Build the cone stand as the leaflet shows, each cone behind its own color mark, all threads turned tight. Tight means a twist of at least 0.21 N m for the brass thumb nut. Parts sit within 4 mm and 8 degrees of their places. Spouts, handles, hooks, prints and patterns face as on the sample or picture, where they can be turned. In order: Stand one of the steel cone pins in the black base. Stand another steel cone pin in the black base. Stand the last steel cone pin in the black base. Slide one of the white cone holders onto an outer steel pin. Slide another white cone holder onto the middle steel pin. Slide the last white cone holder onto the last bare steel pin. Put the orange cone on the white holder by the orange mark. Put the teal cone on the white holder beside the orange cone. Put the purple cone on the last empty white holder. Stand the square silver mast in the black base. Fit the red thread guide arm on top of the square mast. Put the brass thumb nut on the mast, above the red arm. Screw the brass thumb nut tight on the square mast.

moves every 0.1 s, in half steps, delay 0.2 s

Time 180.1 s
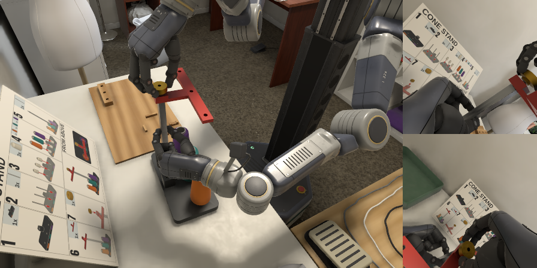C546 R486577360501600500416500446022t515527624i525563626m506565625r490540560l479540554e534574430 L486608359461500592592500539001t516464624i516442625m507455563r490457556l478458551e597604362

R499498504500504500500t500499500i500501500m500501500
R499500504500454500500t500498500i500502500m500502500
R499500504500418500500t500497500i500503500m500503500
R499500504500400500500t500495500i500507500m500505500r500500501e491544510
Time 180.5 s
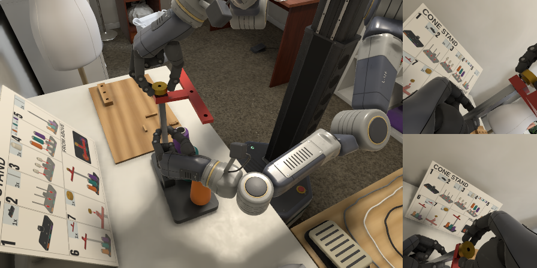C546 R486577360500600500402500482025t514526625i525564626m507566626r490540560l478540554e536566428 L486608359461500592592500539001t516464624i516442625m507455563r490457556l478458551e597604362

R500500503500394500500i499506500m500505500r500500502l501499502
R500500503500392500500t500498500r500501503l501499503
R499500504500390500500t500506500i499494500m500495500r500500505l500499504
R499500504500390500500t501507500i500494500l500500503
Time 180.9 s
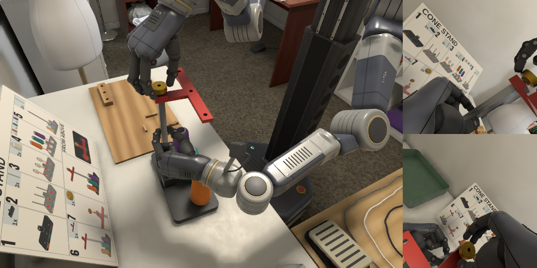C546 R486577360500600500436500423035t515521625i525571626m507571626r490540561l479540555e533575430 L486608359461500592592500539001t516464624i516442625m507455563r490457556l478458551e597604362

R500498503500394500500t500507500i500493500m500494500
R500498503499432499500t500501500i500493500m500494500
R500498503499476499500i500493499m500498499
Rt500506499i499497499m500498499
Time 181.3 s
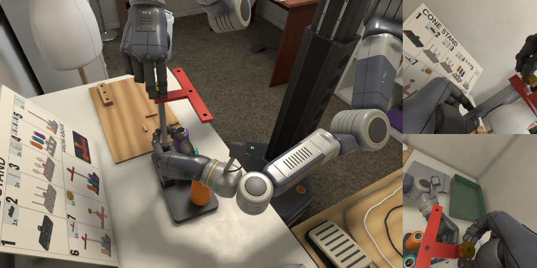C546 R486577360499600500512501401026t516526625i524566626m507567626r490540566l479539559e523567433 L486608359460500592592500540001t516464624i516442625m507455563r490457556l478458551e597604362

R502500504500506500500t500514497i499497498m500497498r500501498l500500499
R500500503500540500500t501519495i499495498m500494498r500500497l501500497
R500500503500580500500i499493498m499493497r500500497
R500500503500602500500r500500497l501501497
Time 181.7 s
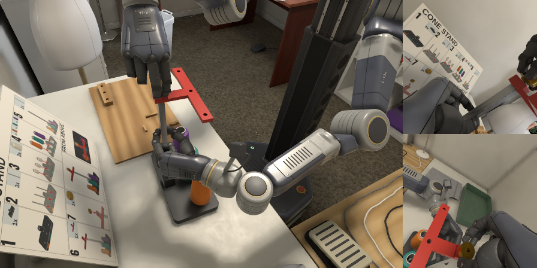C546 R486577360500600500521500402024t516526625i524563626m507565626r490540566l479539559e521565433 L486608359461500592592500539001t516464624i516442625m507455563r490457556l478458551e597604362

R501500501500608500500t502515496r500500497e549530487
R501500501500610500500r500500497l500500498
R500500503500610500500r500500497l500500498
R499500501501608501500
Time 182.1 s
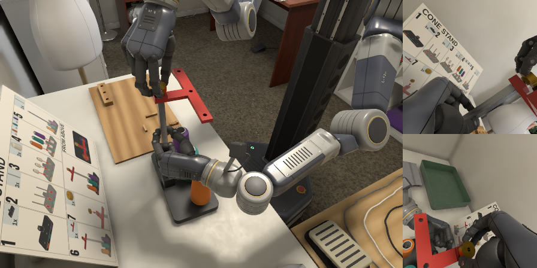C546 R486577360500600500454500411022t515527625i524564626m506565625r490540562l479540555e531575431 L486608359461500592592500539001t516464624i516442625m507455563r490457556l478458551e597604362

R499498501501604501500r500501497l500501498
R499498504500574500500
R499498504500532500500
Ri498492498r499501499l500501499
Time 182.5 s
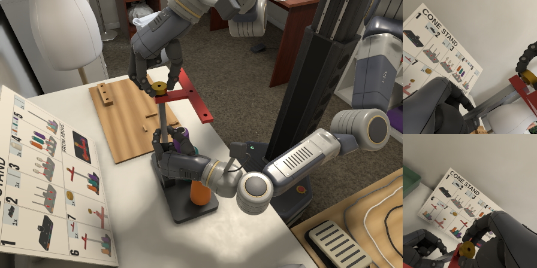C546 R486577360500600500407500463022t515527625i524564626m506565625r491540559l479540553e536569428 L486608359461500592592500539001t516464624i516442625m507455563r490457556l478458551e597604362

hold
Rt502514496i499493498m500494498
Rt501506499i500497499m500497499
R501500501500498500500t500499500i501500500m500501500r501499500l500499500
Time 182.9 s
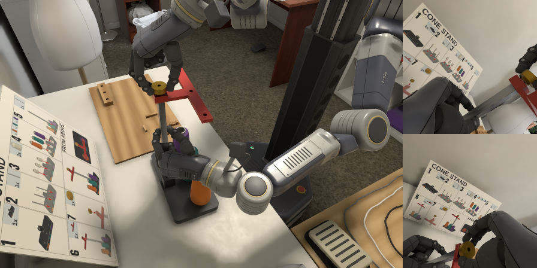C546 R486577360500600500401500486022t515527625i524564626m506565625r490542557l478541551e536565428 L486608359461500592592500539001t516464624i516442625m507455563r490457556l478458551e597604362

R501500501500470500500t500498500i500502500m500502500
R502500504499432499500t500497500i500503500m500503500
R500500506499408499500t500496500i499504500m500504500
R499500504500396500500t500496500i500507500m500505500r500500503l501499503
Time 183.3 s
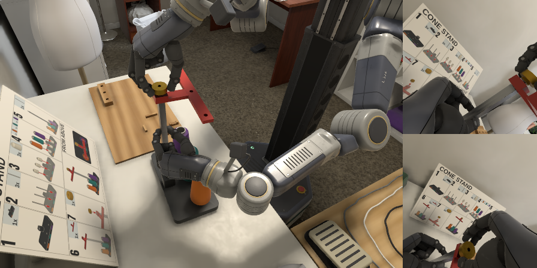C546 R486577360500600500405500470026t515525625i524566626m506567626r491541557l478541551e536567428 L486608359461500592592500539001t516464624i516442625m507455563r490457556l478458551e597604362

R497500503501392501500m500503500r500499504
R497500503500390500500i500503500r499500507
R497498503500390500500t500507500i500493500m501495500r499500507l500499506
R500500503500390500500
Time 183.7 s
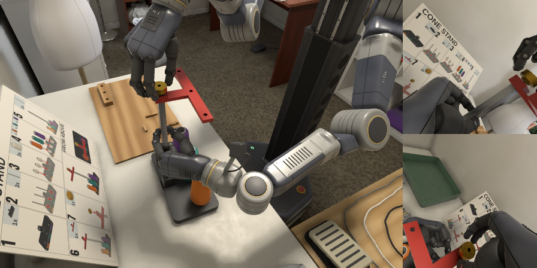C546 R486577360500600501453500412036t515521625i524573626m506572626r491540560l479540554e532575431 L486608359461500592592500539001t516464624i516442625m507455563r490457556l478458551e597604362

R502498504499412499500t500507500i500492500m500494500l500500504
R502498504499456499500t499500499i500492499m500494499
Rt499502499i499497499m500499499
Rt500509498i499497499m500498499r500500499l500500499
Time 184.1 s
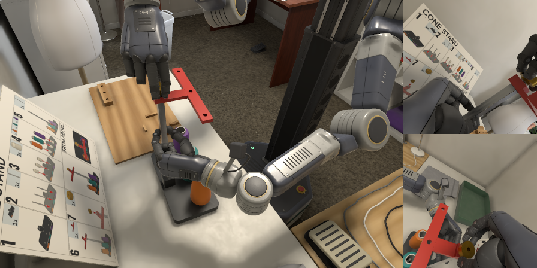C546 R486577360500600500517500402025t516526625i524565626m506567626r490540566l478539559e521566433 L486608359460500592592500540001t516464624i516442625m507455563r490457556l478458551e597604362

R500500503500520500500t501516497i499496499m500497499r500500497l501500497
R497500503500562500500t501518495i499493498m500494498e537542488
R500500503500594500500r500500497l501501497
R503500503500606500500i498491497m499492497r500500497
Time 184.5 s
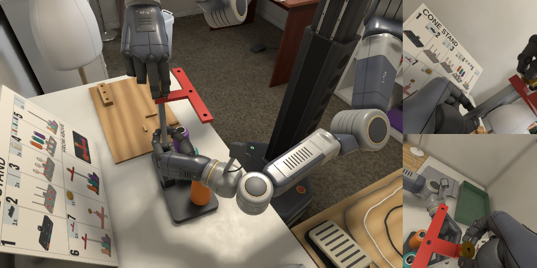C546 R486577360500600500510500401023t515527625i524564626m506566625r490540564l479539558e522566433 L486608359460500592592500540001t516464624i516442625m507455563r490457556l478458551e597604362

R501500501500608500500r500500497l500500498
R499500501500610500500r500500497l500500498
R499498501500610500500
R500498503500606500500t502516496i499492498m500493498r500501497l500501498
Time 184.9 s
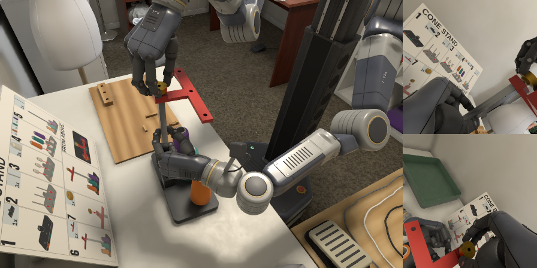C546 R486577360500600500437500423022t515528624i524563626m506565625r490540561l479540555e532576431 L486608359461500592592500539001t516464624i516442625m507455563r490457556l478458551e597604362

R500498503500592500500t502511498i499495499m500496499r500500499l500500499
R499498504500552500500t501502500i500499500m500499500r500500501l500500501
R499500504500504500500t500499500i500501500m500501500
R500500503500454500500t500498500i500502500m500502500
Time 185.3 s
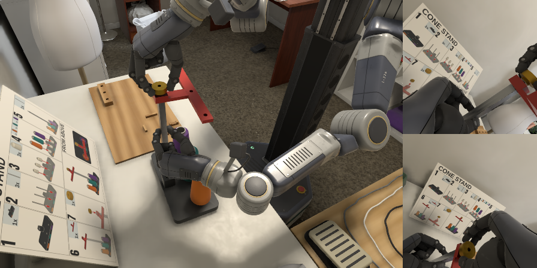C546 R486577360500600500401500483023t515527625i524564626m506566625r490540559l478540553e536567428 L486608359461500592592500539001t516464624i516442625m507455563r490457556l478458551e597604362

R500500503500418500500t500497499i500503499m500503499
R499500504500400500500t500495499i500507499m500505499r500500501
R499500504500394500500t500496500m500504500r500500502l500500502
R500500503500392500500t500498500r500500504l500500503
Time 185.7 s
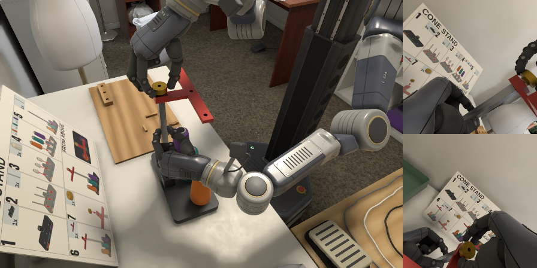C546 R486577360500600500416500446029t515524624i524567625m506569625r490540560l478540554e536573429 L486608359461500592592500539001t516464624i516442625m507455563r490457556l478458551e597604362

R497500503500390500500t500504500i500497500m501498500r500500505l501499505
R497498503500390500500t500506500m501496500
R500498503500396500500i500496500m500496500
R502498504499432499500t500499500i500496500m500496500
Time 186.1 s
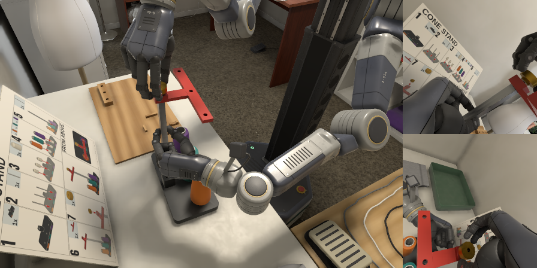C546 R486577360499600501482500402032t515523624i524570625m506571625r490540565l479539559e528574432 L486608359461500592592500539001t516464624i516442625m507455563r490457556l478458551e597604362

R502498504499474499500i500496500m500496500
Ri500496500m500496500
R500498503500506500500i500496500m500495500
R500500503500542500500i500496500m500501500e526528488
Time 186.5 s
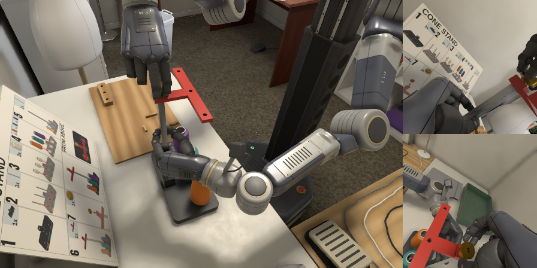C546 R486577360500600500523500403027t515524624i524565625m506566625r490540566l479539560e520565434 L486608359461500592592500539001t516464624i516442625m507455563r490457556l478458551e597604362

R500502503500582500500t500501500i499500500m500499500
R500502503500602500500t501507499i499499499m500497499r500500499l500500499
R500500503500608500500t501513498i499496499m500494498r500500497l500500497
R501498501500608500500t501514497i499494498m499492497l501500497
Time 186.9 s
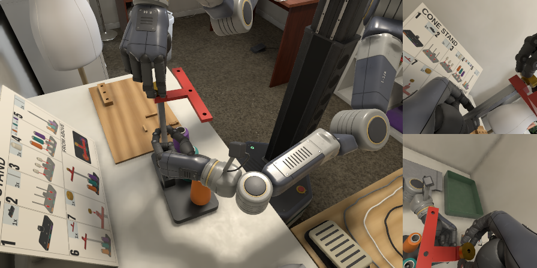C546 R486577360500600500482500402026t515523624i524563625m507565626r490540566l479539560e526571432 L486608359461500592592500539001t516464624i516442625m507455563r490457556l478458551e597604362

R501498501500608500500t502513497i499493498r500500497
R500498503500608500500t502513497i499492498m499491497r500500497l501501497
R500498503500604500500t502512497i499493498m500492497l500500498
R500498503500574500500t501505499i499497499m500496499r499500500l500499500
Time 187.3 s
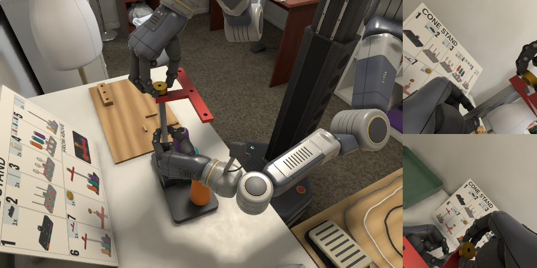C546 R486577360500600500416500446022t514526624i524562625m506564625r490540563l479539557e534575430 L486608359461500592592500539001t516464624i516442625m507455563r490457556l478458551e597604362

Rt500499500i500501500m500501500r500500502l500500502
R500498503501478499500t500498500i500502500m500502500l500500502
R500500503501432499500t500497500i500503500m500503500 L500506503
R502500504500406500500t500496500i500504500m500504500
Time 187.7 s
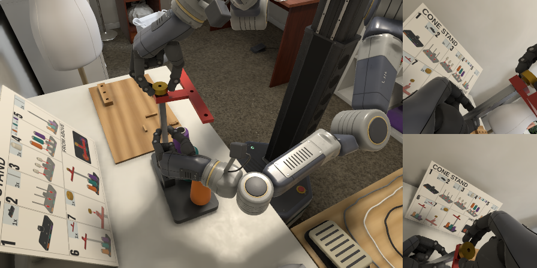C546 R486577360500600500401500483025t514525624i524564625m506566626r490540563l479539556e536566428 L486608359461500592592500539001t516464624i516442625m507455563r490457556l478458551e597604362

R499500504500396500500i500507500m500506500r500500501l500500501
R499500504500392500500t501499500r500500502l500500502e475510510
R499500504500390500500m500502499
R500500503500390500500t501506500i500495500m500494499r500500502l500500502
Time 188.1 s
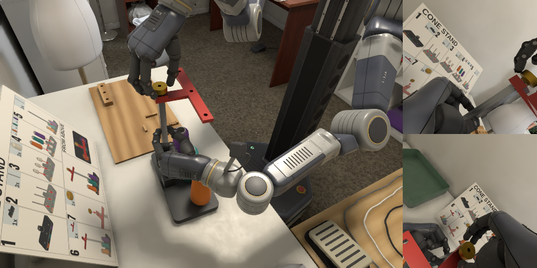C546 R486577360500600500436501423035t514521624i524570625m506571626r490540564l479539558e534575430 L486608359461500592592500539001t516464624i516442625m507455563r490457556l478458551e597604362

R497498503500390500500i500495500m500494500
R500498503499412499500i500495500
R500498503499456499500t500499500i500495500m500495500
Ri500495500m500495500
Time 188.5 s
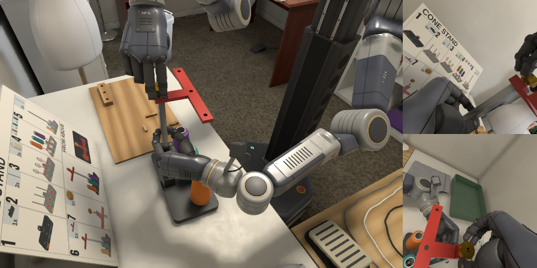C546 R486577360500600501511501401027t515525624i524567625m506567625r490540566l478539560e524569432 L486608359461500592592499539001t516464624i516442625m507455563r490457556l478458551e597604362

Ri500495500m500497500
Ri500494500m500501500
Rt500506499i499498499m500498499l501500499
Rt501512498i499497499m500495498r500500497l501500497
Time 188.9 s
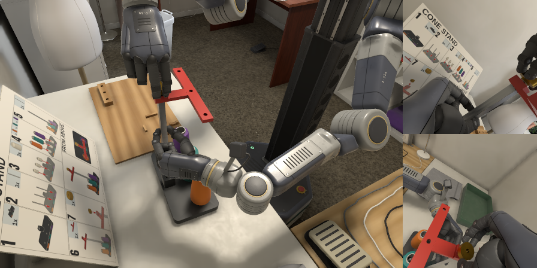C546 R486577360500600500522500403025t515523624i524562626m506564626r490540566l478539560e521564433 L486608359461500592592500539001t516464624i516442625m507455563r490457556l478458551e597604362

Rt501517496i498495497m500492497
Rt501513497i499494498m500494498r500500497l501500497
R500500503500520500500t500509498i499495498m500495498r500500497l501500497
R500500503500562500500
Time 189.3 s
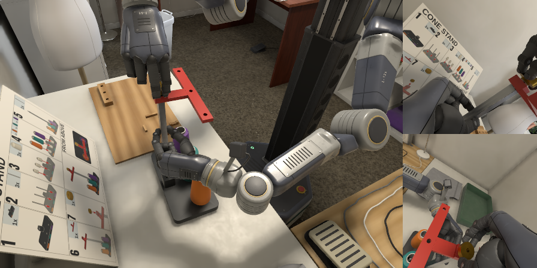C546 R486577360500600500522500403022t515525624i524563625m506563625r491540563l479539557e521564433 L486608359461500592592500539001t516464624i516442625m507455563r490457556l478458551e597604362

R502500504500594500500r500500497l500500498
R503500503500604500500t501510498r499500497l500500498e553544488
R501500501500608500500t502512498i499494499m500494498l500500498
R501500501500610500500t503513497r500501498l500501498
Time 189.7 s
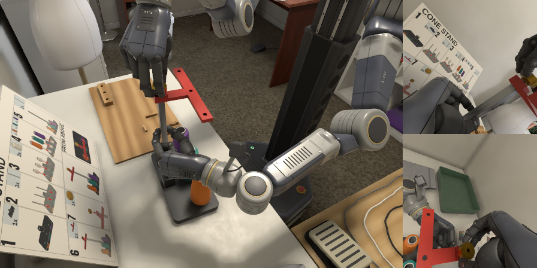C546 R486577360500600500472500404023t514525624i524562625m506563625r491540560l479539554e527573432 L486608359461500592592500539001t516464624i516442625m507455563r490457556l478458551e597604362

R500500503501608501500t503514496i499493498m500493497
R500500503501606501500r500501499l500501499
R500500503500592500500t501509498i499496498m500495498
R500500503500552500500t500502500i500499500m500499500
